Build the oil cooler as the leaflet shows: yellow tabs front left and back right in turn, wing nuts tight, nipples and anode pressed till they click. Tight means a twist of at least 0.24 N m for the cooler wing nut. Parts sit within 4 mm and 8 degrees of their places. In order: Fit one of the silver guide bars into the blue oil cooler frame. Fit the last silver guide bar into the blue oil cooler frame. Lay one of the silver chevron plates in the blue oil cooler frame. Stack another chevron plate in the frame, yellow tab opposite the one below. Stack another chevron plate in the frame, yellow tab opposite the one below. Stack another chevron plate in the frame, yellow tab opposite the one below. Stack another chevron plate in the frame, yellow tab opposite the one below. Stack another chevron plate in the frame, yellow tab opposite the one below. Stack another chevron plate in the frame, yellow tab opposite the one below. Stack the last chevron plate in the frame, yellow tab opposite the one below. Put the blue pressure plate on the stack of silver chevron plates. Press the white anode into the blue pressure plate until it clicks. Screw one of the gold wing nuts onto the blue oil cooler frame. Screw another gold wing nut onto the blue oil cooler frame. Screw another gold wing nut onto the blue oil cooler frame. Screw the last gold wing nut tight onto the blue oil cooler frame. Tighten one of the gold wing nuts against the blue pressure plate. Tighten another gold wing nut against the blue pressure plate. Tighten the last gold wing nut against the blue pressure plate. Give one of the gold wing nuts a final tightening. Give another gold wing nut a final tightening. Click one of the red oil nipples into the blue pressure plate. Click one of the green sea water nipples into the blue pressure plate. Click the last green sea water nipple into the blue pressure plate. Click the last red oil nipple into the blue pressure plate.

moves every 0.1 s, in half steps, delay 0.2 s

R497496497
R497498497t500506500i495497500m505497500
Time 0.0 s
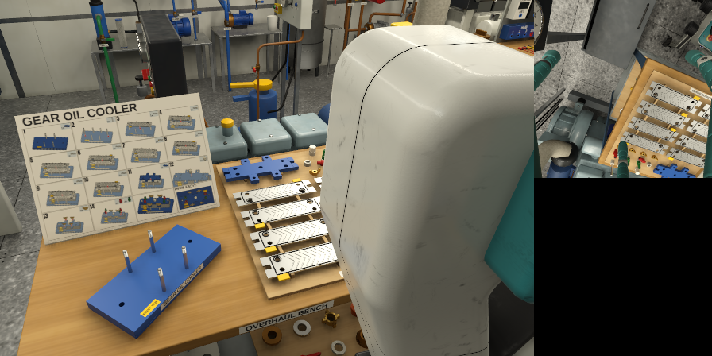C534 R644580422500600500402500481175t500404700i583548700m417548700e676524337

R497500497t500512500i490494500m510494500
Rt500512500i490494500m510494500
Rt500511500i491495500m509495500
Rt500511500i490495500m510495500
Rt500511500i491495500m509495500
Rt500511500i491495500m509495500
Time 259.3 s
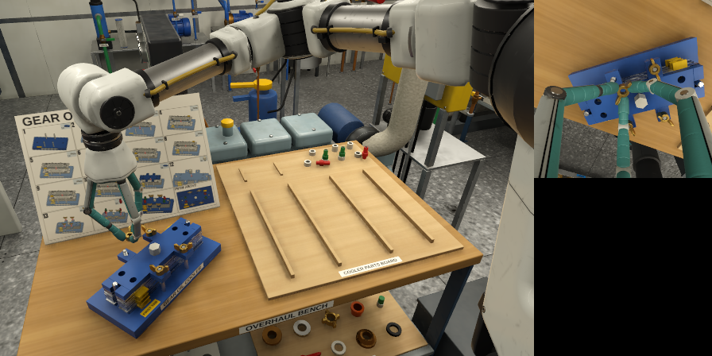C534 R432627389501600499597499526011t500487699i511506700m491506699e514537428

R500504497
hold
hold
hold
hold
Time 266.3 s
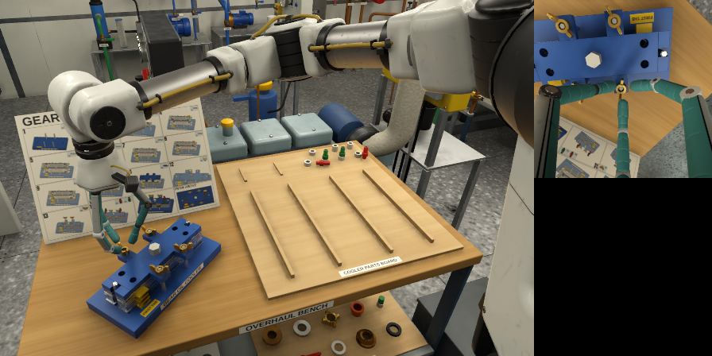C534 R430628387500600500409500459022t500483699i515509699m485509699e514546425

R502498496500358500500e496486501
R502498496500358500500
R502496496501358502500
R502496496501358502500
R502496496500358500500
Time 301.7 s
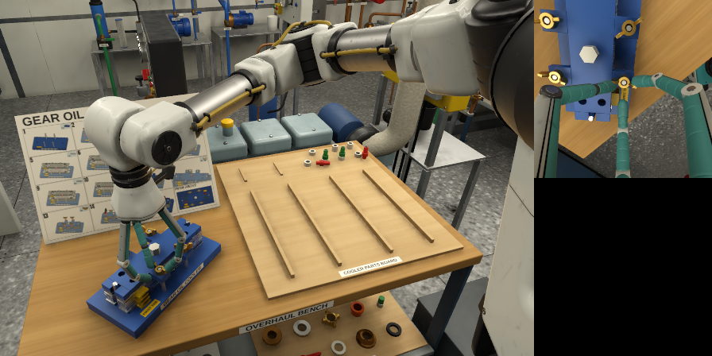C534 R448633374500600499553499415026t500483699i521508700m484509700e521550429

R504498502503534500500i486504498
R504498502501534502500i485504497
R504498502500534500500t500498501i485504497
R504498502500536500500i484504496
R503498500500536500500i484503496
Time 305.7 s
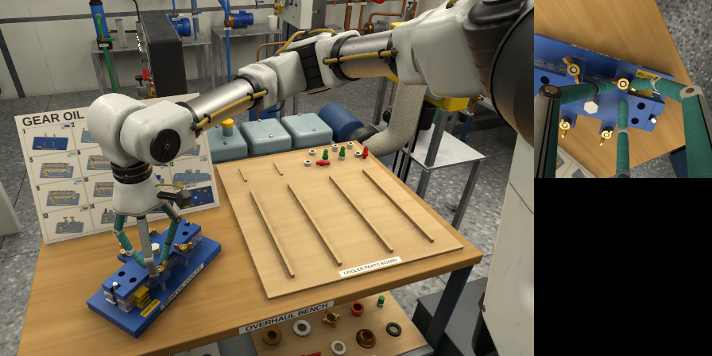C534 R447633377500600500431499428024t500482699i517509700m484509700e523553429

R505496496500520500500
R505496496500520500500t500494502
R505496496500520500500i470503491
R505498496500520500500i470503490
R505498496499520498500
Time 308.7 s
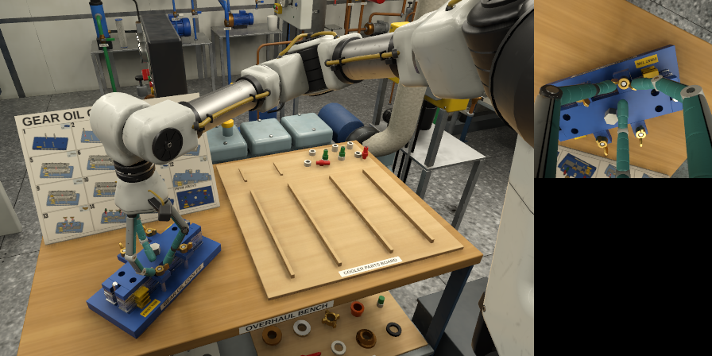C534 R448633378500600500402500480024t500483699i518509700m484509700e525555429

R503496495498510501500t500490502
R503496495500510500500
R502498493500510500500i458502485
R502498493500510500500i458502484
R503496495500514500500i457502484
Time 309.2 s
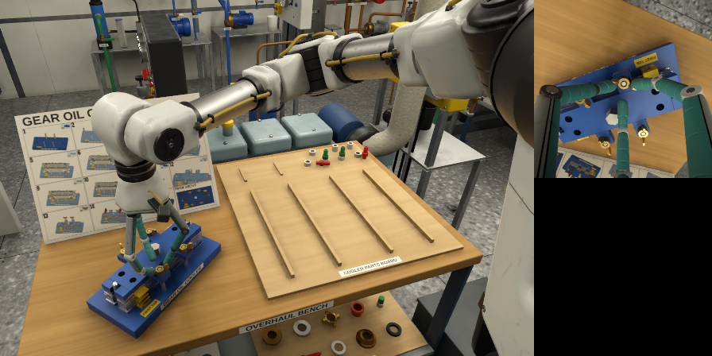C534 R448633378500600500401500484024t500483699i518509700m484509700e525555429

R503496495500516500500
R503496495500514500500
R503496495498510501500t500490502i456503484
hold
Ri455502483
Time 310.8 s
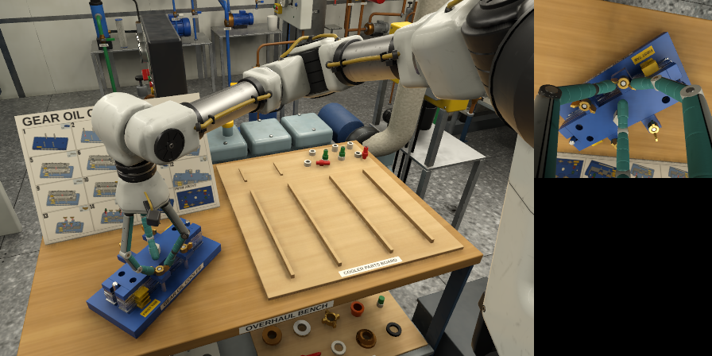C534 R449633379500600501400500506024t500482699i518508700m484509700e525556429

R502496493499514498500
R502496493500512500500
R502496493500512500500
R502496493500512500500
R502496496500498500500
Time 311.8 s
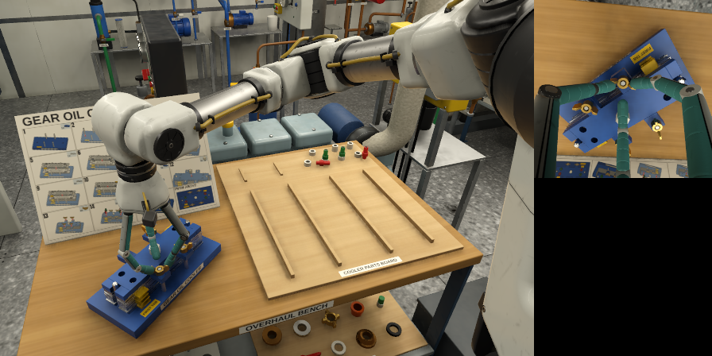C534 R449633379500600501401500512024t500482699i518508700m484509700e525556429

R498488494500426500500
R497476497500428500500t500491503
R500464503501450502500t500492502
R505464512501444502500t500495501i463501483
R516480512500416500500t500505499i508500505
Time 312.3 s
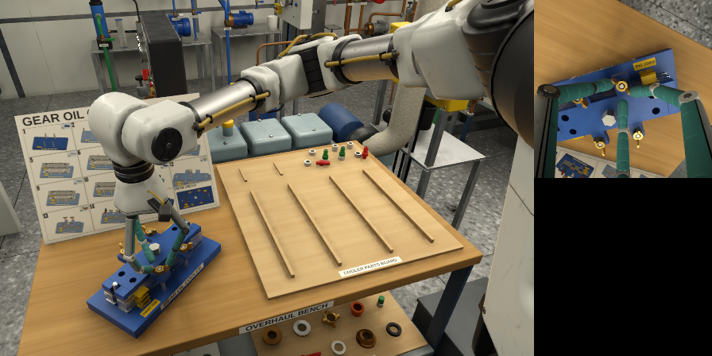C534 R449632377500600500402500478024t500478701i508513698m484509700e525555428

R516490512500394500500t500508498i528498512
R516494512500386500500t500507498i531497512
R516496510500386500500t500504499i522497507e516476515
R516496512502386499500i513494503
R515496511502384499500
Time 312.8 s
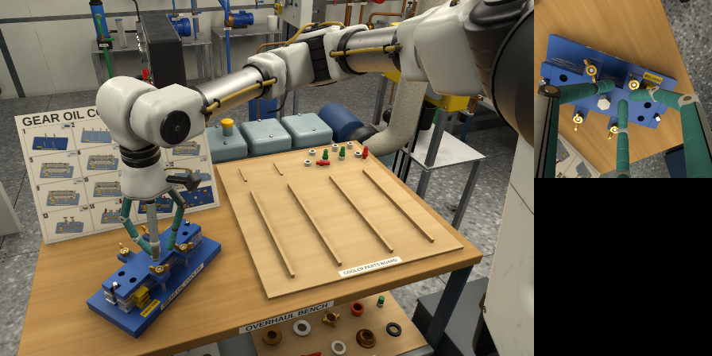C534 R451628381499600500442499419023t500481700i506515698m484509700e527551432

R516498510500384500500i503497500
R516498510500384500500
R515496511500384500500
R515496508500384500500
R514498509500384500500
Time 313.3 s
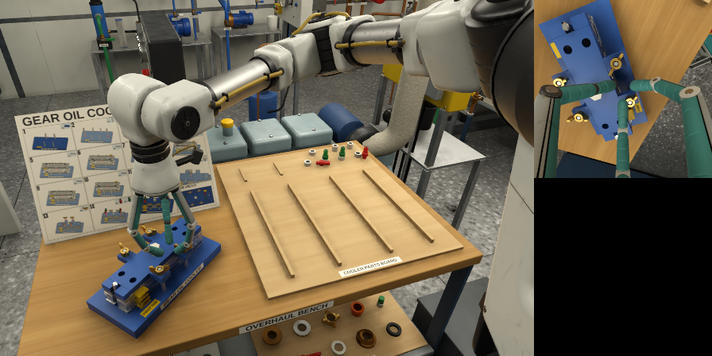C534 R454628384500600500527500404023t500482700i515509700m484509700e530547434

R516498510500384500500
R515498511500384500500e515480511
R518498511501384502500
R516498512501386502500
R519498513500386500500
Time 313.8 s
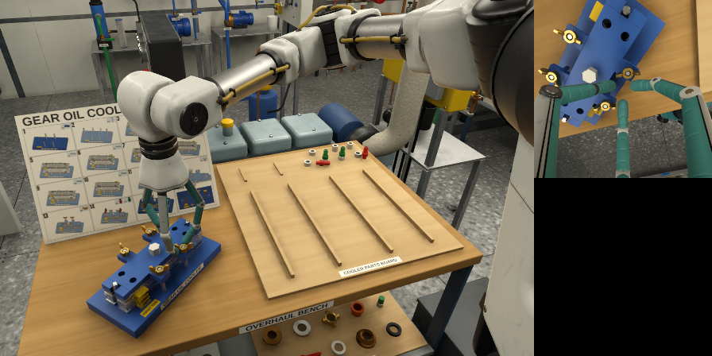C534 R457628386500600499589499453023t500482700i515509700m484509700e533544436

R519496513500392500500
R514496509500426500500
R507496502500462500500
hold
hold
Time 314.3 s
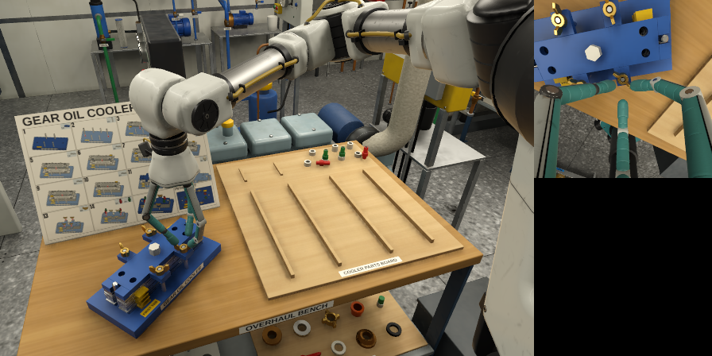C534 R460628389500600500594500533023t500482700i515509700m484509700e537541438

hold
R500506497501508502500
R500514497501512502500
R500524497500510500500
R500528497500510500500
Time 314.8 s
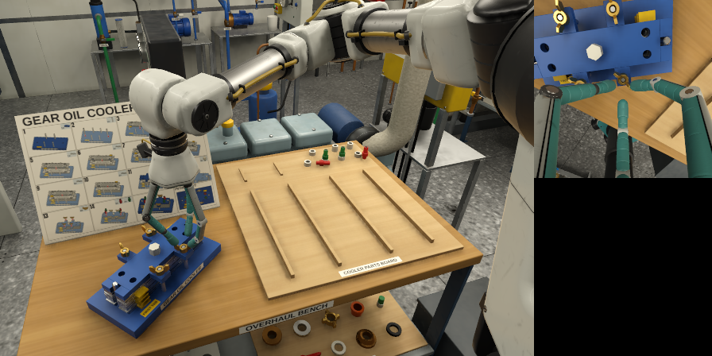C534 R460628389500600500593500537023t500482700i515509700m484509700e537541438

R502520496500532500500
R499510493500560500500
R495500494500596500500
R495498494500620500500e495504497
R492498497500634500500
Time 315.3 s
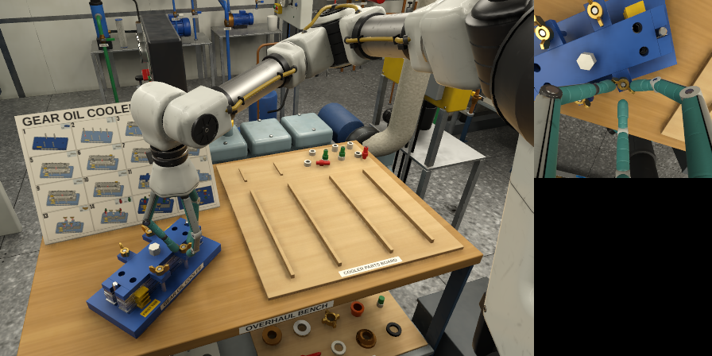C534 R460633389500600500600500510023t500482700i516509700m484509700e536544437

R490498498500640500500
R492498499500642500500
R493498501502642499500i498500500
R494498502502640499500
R495498504500640500500
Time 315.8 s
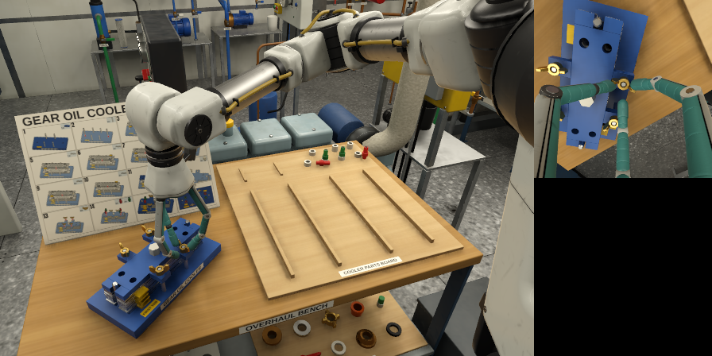C534 R457633389500600499559500419024t500482700i517509700m484509700e535546436

R498498507500640500500t500500499i497500499e507504502
R499498508500642500500i497501499
R502498509500642500500i497501499
R504496507500642500500
R505496506500640500500
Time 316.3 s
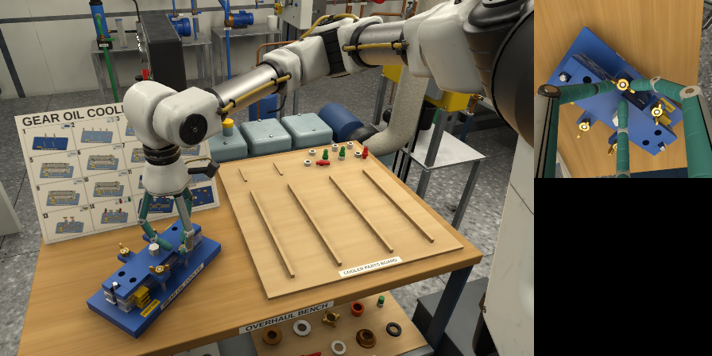C534 R456633391500600500455500410024t500482699i516509700m484509700e535548436

R507496505500636500500e510502502
R507498502500610500500t500501501
R507496499500580500500i496500499m502499499
R505498496500554500500t500505499i489496497m509495497
R503498495500540500500t500509496i482492494m515492494
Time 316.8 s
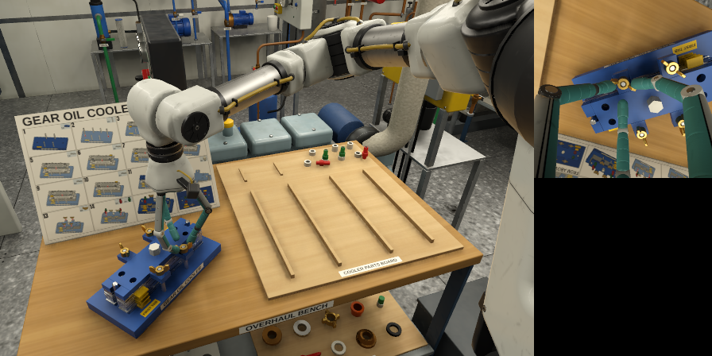C534 R457633393500600500401500488024t500483699i519509700m485509700e537549436

R502498493500532500500t500506497i485494495m509495497
R502498493500526500500t500503499i488496497m500500501
R501496492500524500500t500501500i490498498m494503503
R501496492500524500500t500499500i490499498m494504502
R502496490500524500500i490500498m495503501
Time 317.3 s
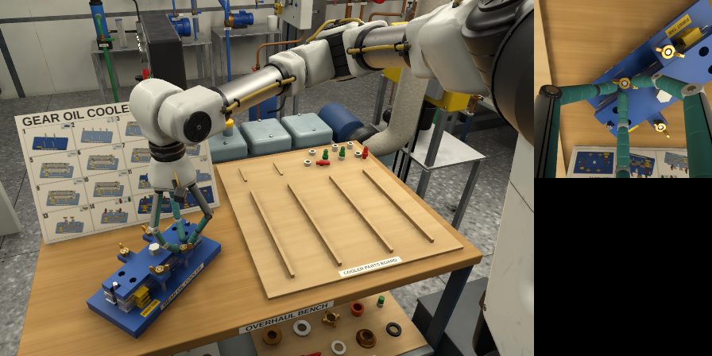C534 R458633394500600500401500516016t500485698i521507700m495503697e538550436

R501496489498522501500t500498500i491501498m496502501
R501496489498522501500t500499500i489500498m499500500
R501496489498524501500t500503499i484498496m504497498
R501496489500524500500t500507498i478495494m510494496
R499496487500524500500t500509497i476494493m511494496
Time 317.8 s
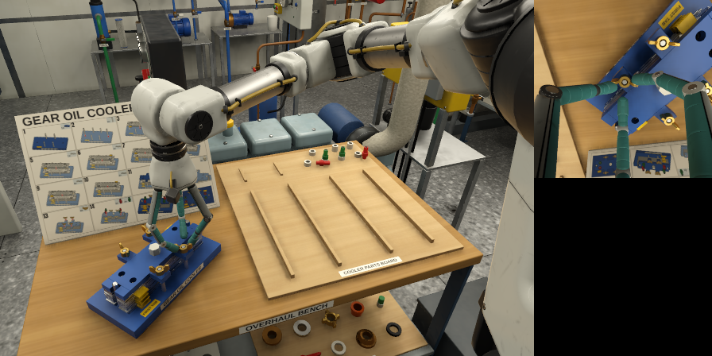C534 R458633394500600500406500533023t500484698i524506700m489506698e539550436

R498496489500522500500t500507498i477494494m507497498
R497496487498520501500t500504499i480497496m499501501
R495496488498514501500t500501500i483499497m494503503
R494496487500510503500t500499500i485500497m492504503
R494496487500508503500t500498500i486501497m493504502
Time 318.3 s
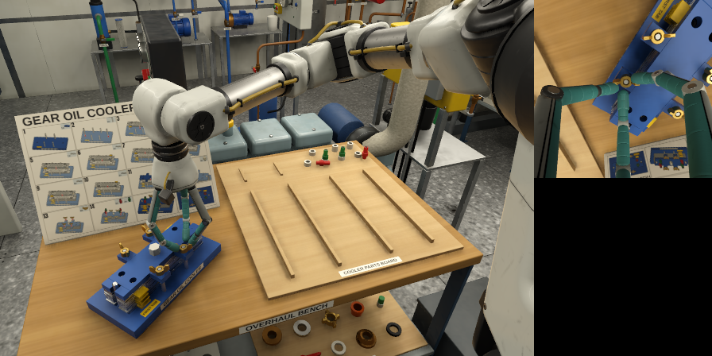C534 R459633394501600500412500547014t500487698i525505700m498501695e539551436

R495496486498508501500t500497501i487502498m495503502
R495496486498508501500t500497501i487503498m496502501
Rt500499500i483501497m501500500
R495496486498506501500i484502497m500500499
R495496486498506501500i484502498
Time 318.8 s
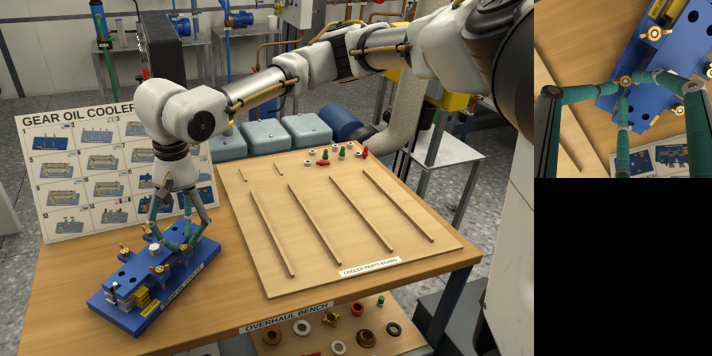C534 R459633394500600500415500552023t500486698i526504700m489506698e539551436

R495496486498508501500
R494496484498508501500t500502500i480499496m504498499
R492496485498508501500t500504499i476497495m507496498
R492496485498508501500t500505499m507496498
R492496485500512503500t500503499i479499496m501499500
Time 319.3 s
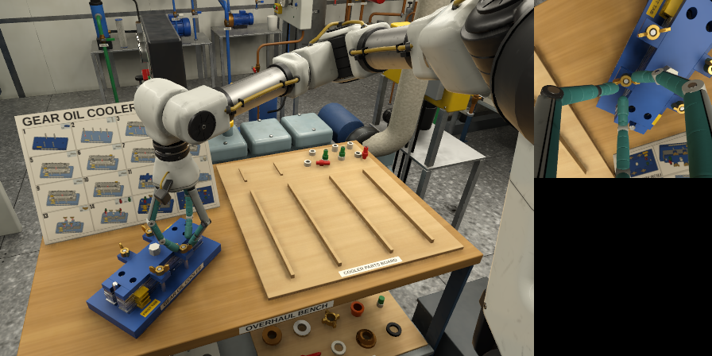C534 R460633394501600500417500555020t500487698i526504700m492505697e539551436

R492496485500514503500t500501500i482501497m496502502
R492496485500518503500t500499500i483502497m494503502
R492496485498518501500t500498501i484503498m494503502
R492496485498520501500i485503498m496503501
R492496485498518501500t500497501i485504498m497502501
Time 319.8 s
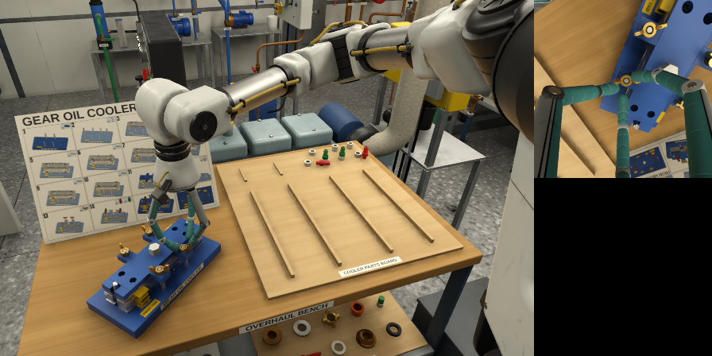C534 R460633394500600501422500563020t500487698i527503701m491505697e540551436

R491496484498518501500m498502501
R491496484500518503500t500496501i485505498m498501501
R491496484500520503500
R491496484500520503500e500494503
R490496485498520501500
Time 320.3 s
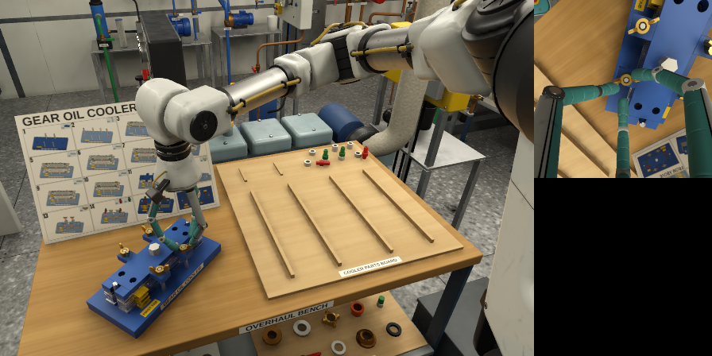C534 R461633394501600501430500572025t500488698i529502701m487508699e540551436

R490496485498518501500t500495501m499501500
R487496485498514501500
R487496485i484507499
hold
hold
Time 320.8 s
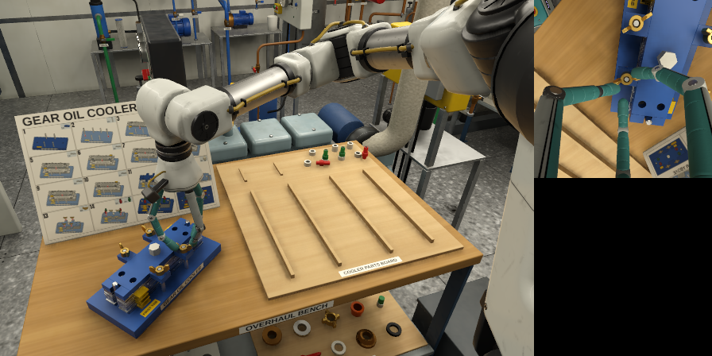C534 R461633394501600501439500579026t500489698i531501700m486508699e540551437

R482496486498456504500
R480494486498410504500
R478492484498376501500
R483486483498374501500
R489474488498402501500i491501499m502498500
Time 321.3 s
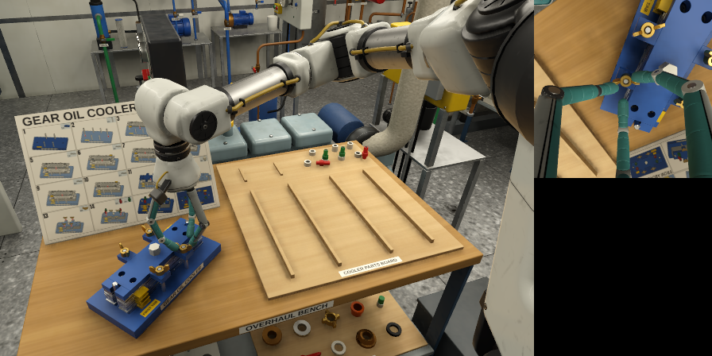C534 R460633394500600500417500555024t500486698i524505701m486508699e539551436

R492464494498432501500
R489470502500430500500t500499501i501501500m498501501
R481482509500408500500m497502500e490484501
R475492511500388500500t500499500
R475496511500380500500
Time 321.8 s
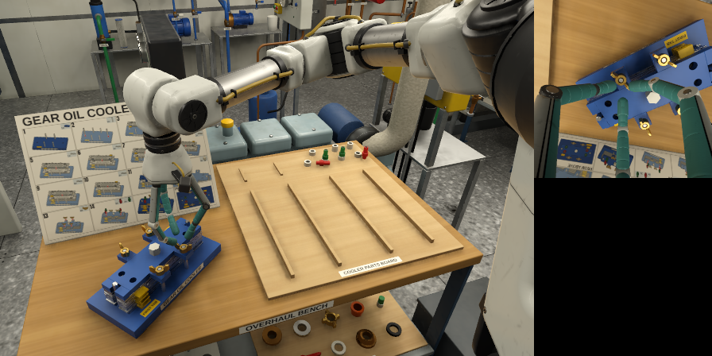C534 R456628393500600500401500487021t500482700i514508700m486508700e537549436

R477496510500378500500
R478496509500378500500
R478496509500380500500
R480498507500380500500
R480496507500378500500e483490496
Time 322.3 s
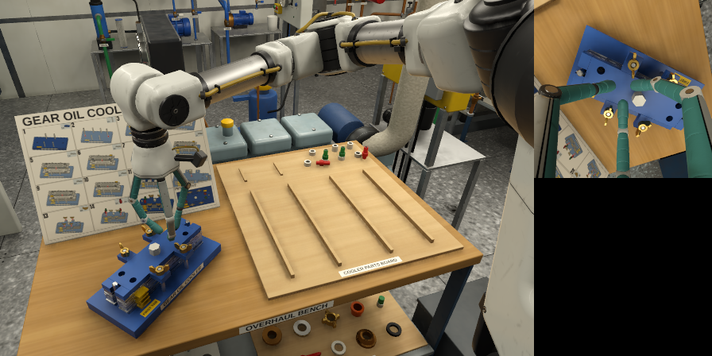C534 R451628396501600499450500413024t500482699i516509700m484509699e533547435

R480498507500378500500e483488496
R478498509500378500500
R478498509500378500500
R477496507500378500500
R477496507500380500500
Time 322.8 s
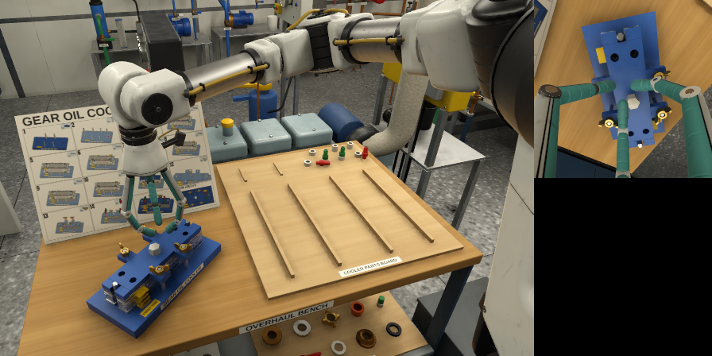C534 R446628398501600500532499405024t500482699i516509700m484509699e529545434

R475496508501382502500
R477498510501390502500
R484498506501424502500
R494498502500462500500
hold
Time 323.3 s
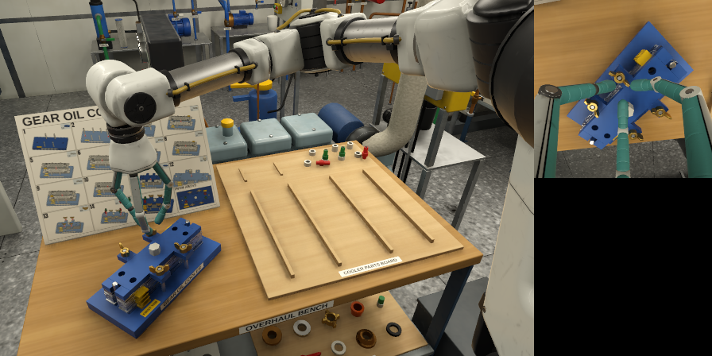C534 R440628400501600501597499475024t500482699i516509700m484509699e525545432

hold
hold
R500504497501508502500
R500512497501512502500
R500522497500512500500
R500526497500510500500
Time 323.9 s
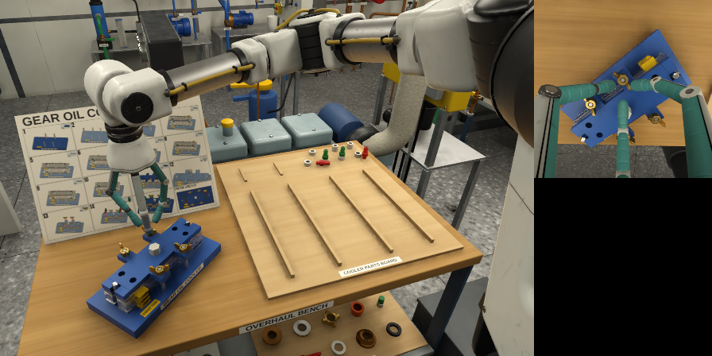C534 R439628401501600501599499484024t500482699i516509700m484509699e524545432

R499518496500530500500e497504497
R497508497500560500500
R495500497500596500500
R493498498500620500500
R493498501502634499500
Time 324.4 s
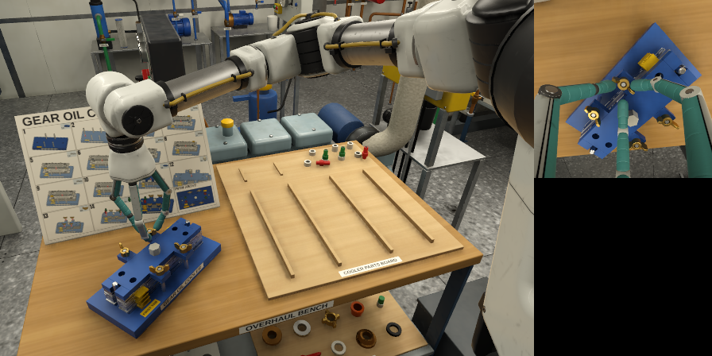C534 R439633401501600501595499469024t500482699i516509700m484509699e523547431

R494498505500640500500i498500499
R497498505500642500500i497500499e502508499
R498498507500642500500
R498498507500640500500
R501498507500640500500i497500500
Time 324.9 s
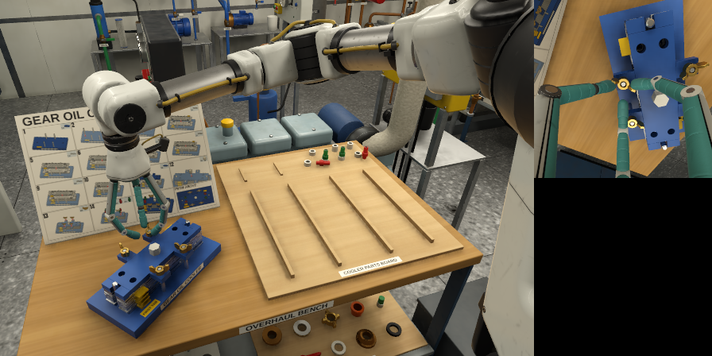C534 R437633401501600499530499405024t500482699i517509700m484509699e523549430

R504498507500640500500
R505498506500642500500e510508502
R505496506500642500500e510508502
R508498503500642500500t500501500e511506504
R511498504500640500500
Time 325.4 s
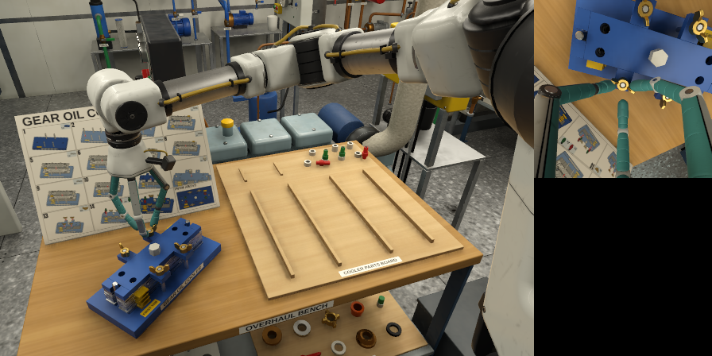C534 R436633403500600498429499429023t500482699i515509700m484509699e525552430

R511496501500636500500
R509498498500610500500t500500501
R506498495500580500500i493501498
R503498492500554500500
R501498489498542501500i487503497
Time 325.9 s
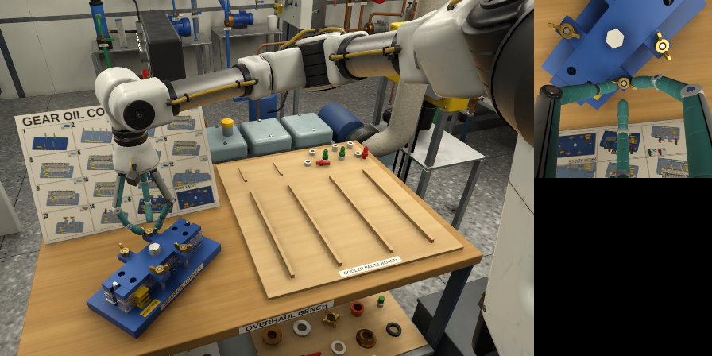C534 R438633406499600499406500535025t500483699i521508701m484509699e527554431

R499498490498536501500i485503497
R498498489498534501500t500497500i483503497
R498498489500526500500t500496500i482503496
R495498488501518502500i480503496
R495496488500512503500t500495501i478503496
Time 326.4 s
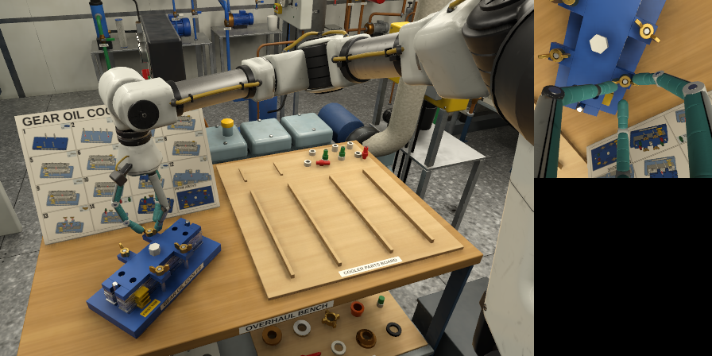C534 R440633406499600499424500565026t500485699i525507701m484509699e528555431

R495496488498510501500t500495501i477503495
R495496491498510501500t500494501i475504495
R494496490498510501500i474504495
R495496488500510503500t500493501i472504494
R496496490500510503500t500497501i480505496m502499500
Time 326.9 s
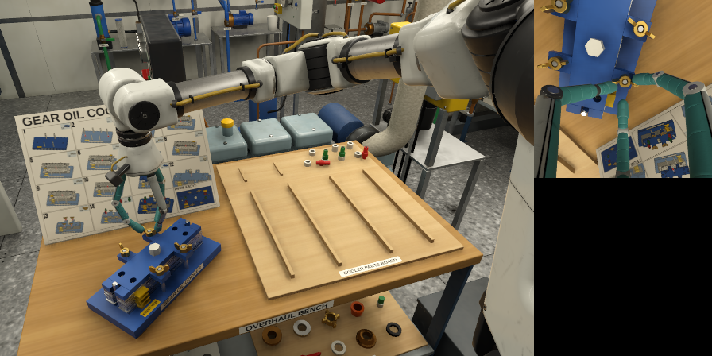C534 R440633406499600500430500572026t500484699i524507700m484509699e528555430

R496496490498510501500t500505499i483499496m509495497
R494496490498510501500t500511497i478495493m515491494
R494496490498510501500t500512496i475493492m516491494
R492496491500510503500t500508497i480495494m505497498
R491496492500516503500t500504499i484498496m496503502
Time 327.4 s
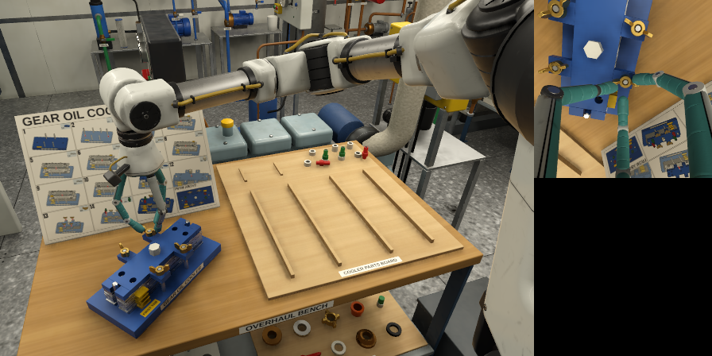C534 R440633406499600500434500575019t500486699i524507700m493504696e529556431

R491494492500520503500t500501500i487500498m491505504
R491494492500524503500t500499500i488502498m491505503e498496501
R491494492500524503500t500499500i489503498m494503502
R489496491500522503500t500498500i487503498m496502501
R491494489500520503500
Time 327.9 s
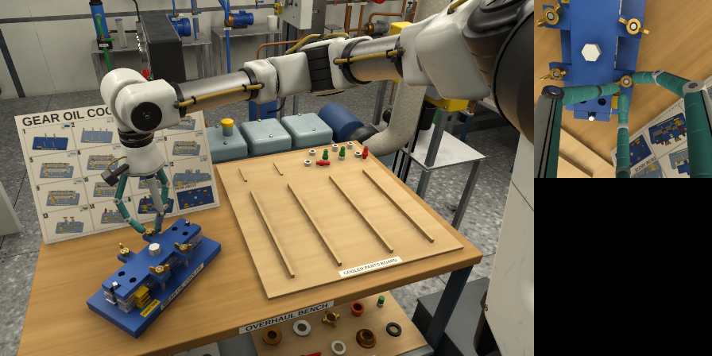C534 R441633406499600500443500582020t500487698i526505700m492504697e529556431

R488494489500520503500t500502500i480501497m504498499
R488494489500520503500t500506499i475499495m509495497
R488494489500516503500t500506498i474499494m509495496
R486494491500512503500t500503499i477501496m503498499
R485494492500510503500t500499500i479502497m496502502
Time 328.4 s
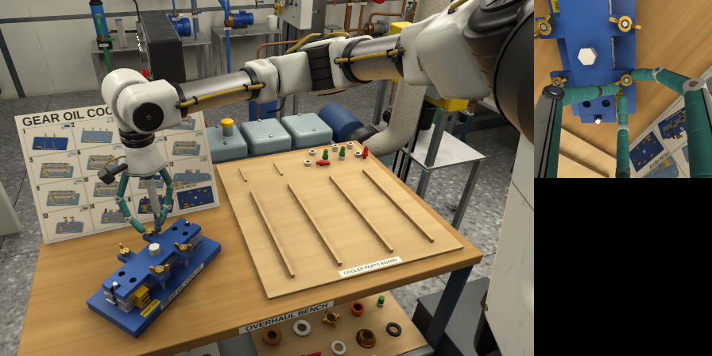C534 R442633405500600500455500590020t500488698i529502700m493504697e529556431

Rt500497501i481504498m494504503
R483494493500508503500t500496501i483505498m494504502
R485494492500508503500i483506498m495503501
R484494490500510503500t500496501i484506498m496502501
Rt500495501
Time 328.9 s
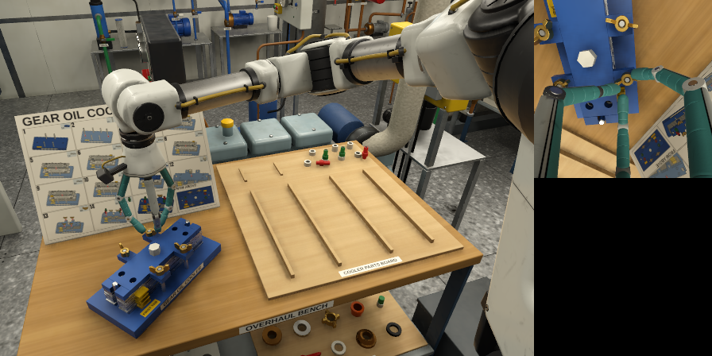C534 R442633405500600500460500592020t500489698i529502700m493504697e529556431

R484494490498508504500i484507499m498501501
R484494490498508504500i485508499m498501501
R484494490500510503500
R484494490500510503500t500494502
hold
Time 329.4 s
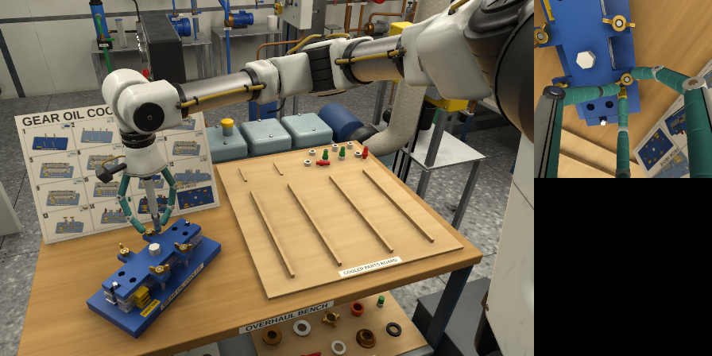C534 R442633405500600500464500593025t500489697i531501700m487507699e529556431

R484494490498508504500
R484494490500510503500
R484494490500510503500
R482494492500510503500
R482494492
